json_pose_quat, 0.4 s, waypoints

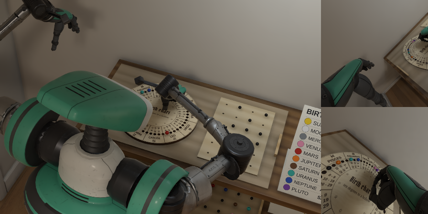R 566 58 47, 0 1 -100, 97 24 0, 1, tips 18 34 106, 19 56 108, 7 45 66, -10 41 59, -22 41 54. L 431 397 286, 0 1 -100, -100 0 0, 96, tips 15 12 123, 21 -106 124, 4 -106 125, -13 -107 122, -28 -104 102. Base. Camera -614 -561 1414, 61 33 -72, 53 -85 5
{"right": {"position": [0.566, 0.058, 0.047], "rotation": [0.004, -0.615, -0.788, -0.005], "gripper": 0.001, "thumb": [0.018, 0.034, 0.106], "index": [0.019, 0.056, 0.108], "middle": [0.007, 0.045, 0.066], "ring": [-0.010, 0.041, 0.059], "little": [-0.022, 0.041, 0.054]}, "left": {"position": [0.431, 0.397, 0.286], "rotation": [0.002, -0.707, 0.708, 0.002], "gripper": 0.096, "thumb": [0.015, 0.012, 0.123], "index": [0.021, -0.106, 0.124], "middle": [0.004, -0.106, 0.125], "ring": [-0.013, -0.107, 0.122], "little": [-0.028, -0.104, 0.102]}, "base": [0.000, 0.000, 0.000]}

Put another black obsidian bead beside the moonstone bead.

{"right": {"position": [0.499, 0.131, 0.045], "rotation": [0.003, -0.638, -0.770, -0.002], "gripper": 0.000, "thumb": [0.018, 0.036, 0.106], "index": [0.019, 0.053, 0.106], "little": [-0.021, 0.040, 0.054]}}
